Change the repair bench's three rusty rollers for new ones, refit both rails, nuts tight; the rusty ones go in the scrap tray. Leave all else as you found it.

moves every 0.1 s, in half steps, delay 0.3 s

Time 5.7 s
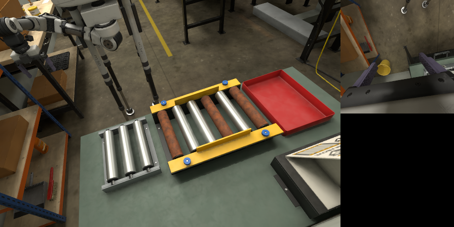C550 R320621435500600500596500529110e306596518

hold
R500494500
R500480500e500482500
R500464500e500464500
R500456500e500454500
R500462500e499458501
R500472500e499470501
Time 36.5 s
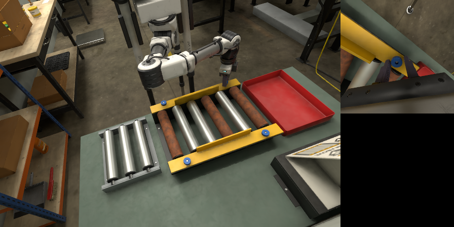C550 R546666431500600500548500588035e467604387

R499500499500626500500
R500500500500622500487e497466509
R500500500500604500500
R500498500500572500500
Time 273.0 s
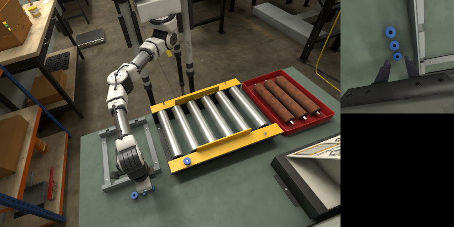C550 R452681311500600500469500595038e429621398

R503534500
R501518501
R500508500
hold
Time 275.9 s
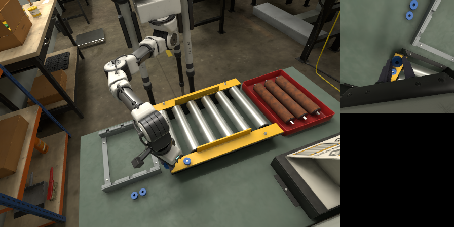C550 R479653321500600500417500556027e432608397

R620500542500446500500e559500476
R620500542500444500500e562498479
R618500544500444500500e566500480
R618500544501446499500e573502481
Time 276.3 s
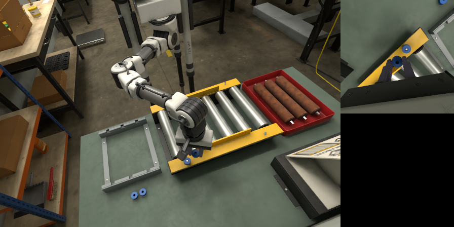C550 R507653331500600500401500514027e444608392

R617500542501446499500e580502482
R618500541500444500500e583498488
R617500542499444499500e587500489
R616500541499446499500e588500495
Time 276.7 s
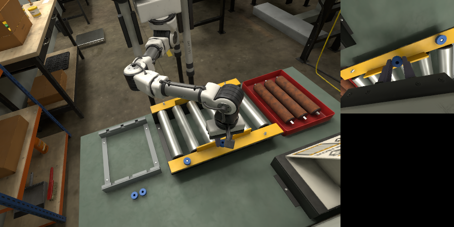C550 R529653338500600500402500479027e455608389

R604500538500452500500e582502501
R591500535500458500500e576498504
R574500526500466500500e567498505
R556500520499474499500e544498506
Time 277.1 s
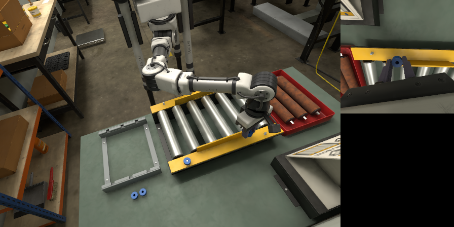C550 R553653347500600500418500442027e473608386

R531500511499486499500
hold
R501500501501500499500
R500500500
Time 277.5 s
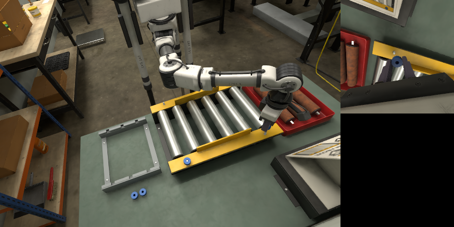C550 R569653353499600500436500423027e487607387

R500502500
R497516500
R496532502
R497540500
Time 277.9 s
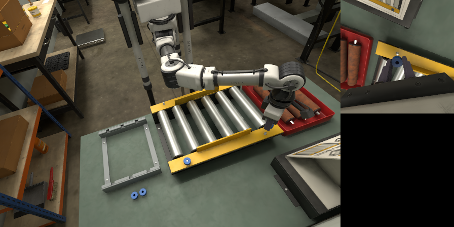C550 R571653353500600500438500422027e488607387

R499536501
R499526501
R500520500
R500516500
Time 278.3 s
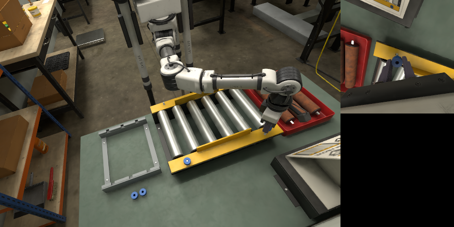C550 R570658353500600500438500422027e487610387

R500514500
R500514500
R500514500
R500508500
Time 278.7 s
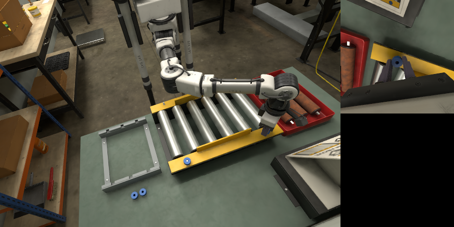C550 R570663353500600500437500422027e487613387

R499504501
hold
hold
R499504501501544501490e503494500
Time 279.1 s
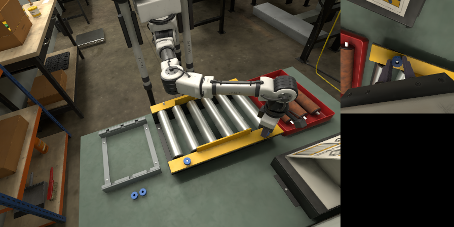C550 R570665353500600500437500422027e487614387

R499504501501588501500
R499504501501614501500e500498500
R500504500501622501500
R500504500501626501500e499496501
R500504500500626500500
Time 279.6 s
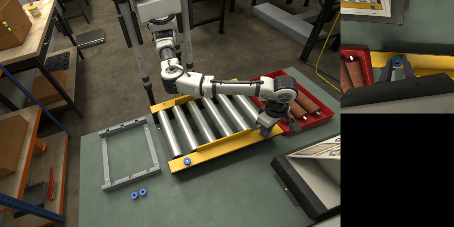C550 R570665353500600500412500452026e487614387

R497504500501626501500
R497504500501626501500e500496500
R497504500501628501500
R497504500501628501500
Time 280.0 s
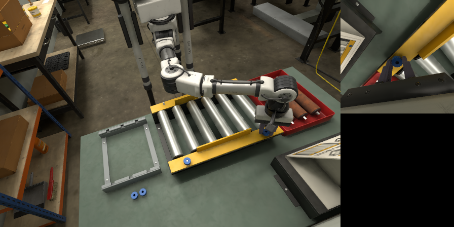C550 R571665353500600500407500538026e487613387

R497504500501626501500e500500500
R497504500501626501500
R499504501501626501500e499496501
R499504501501626501500
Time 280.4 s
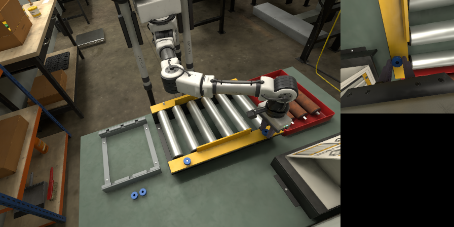C550 R571665353501600500472501596026e487613387

R497504503503626500500e497494500
R497504503501626499500
R497504503501626501500
R497504503503628500500e497500500
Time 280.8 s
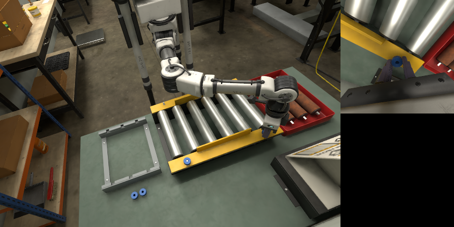C550 R571665353500600499557501582026e487612387

R500504503503628500500
R500504503503626500500e503496500
R500504503501626499500
R500504503500626500500e500496500
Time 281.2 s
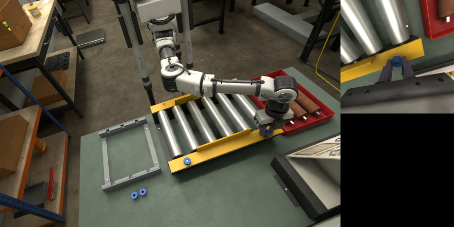C550 R571665353500600499600500506026e487612387

R500504503501626501500
R503504503500622500514e499496501
R503504503500606500509
R503504503501574499500
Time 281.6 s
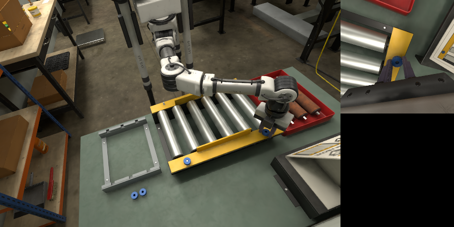C550 R570665353500600499567500426026e487611387

R504504501501502499500e503500500
R501500499500434500500e499498501
R499498499500392500500
R499500501500378500500e501504499
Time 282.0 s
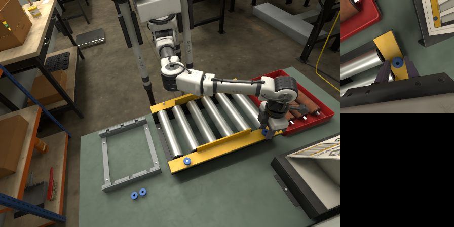C550 R571666353500600500510500401036e487611387

R500500500500376500500
R500498500500376500500e500500500
R500500500500374500500
R500500500500374500500e500502500
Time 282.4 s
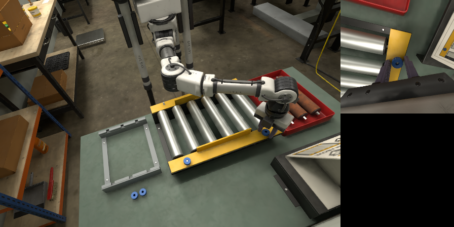C550 R571666353500600500576500435035e487611387

R500502500500374500500
R500500500500376500500e500504500
R500500500500376500500e500500500
R500500500500376500500
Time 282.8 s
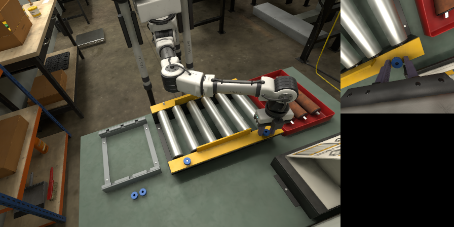C550 R571666353500600500598500519035e487612387

R500500500500374500500e500502500
R500500500500374500500
R500498500500374500500e500502500
R500500500500376500500
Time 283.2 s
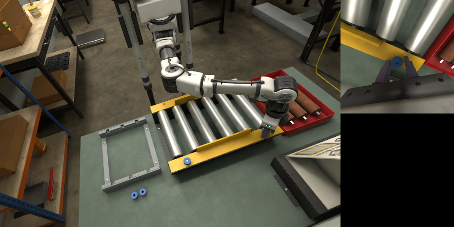C550 R571666353500600500546500589035e487613387

R500500500500376500500e503498500
R500502500500374500500
R500500500500374500500e503498500
R500498500500376500500
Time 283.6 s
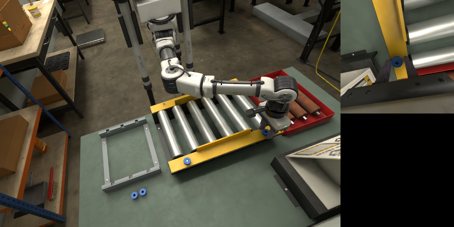C550 R571665353500600500459500591035e487613387

R500498500500376500500e503498500
R500500500500374500500
R500500500500374500500e500502500
R500500500501378499480
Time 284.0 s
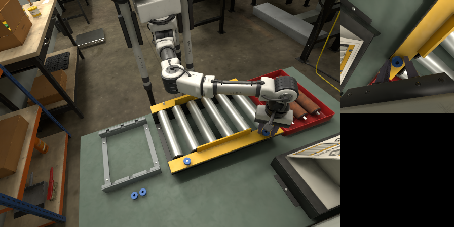C550 R571665353500600500403500525035e487613387

R500500500501396499500e500498500
R500502500500428500500
R500500500499498499500
R500500500500568500500e497498500
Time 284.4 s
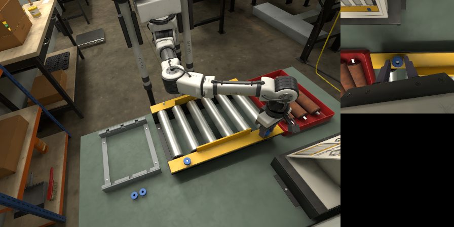C550 R571665353500600501424500435035e487614387

R501500501500608500500
R501500501500622500500e500496500
R501500501500626500500
R501500501500626500500e500496500
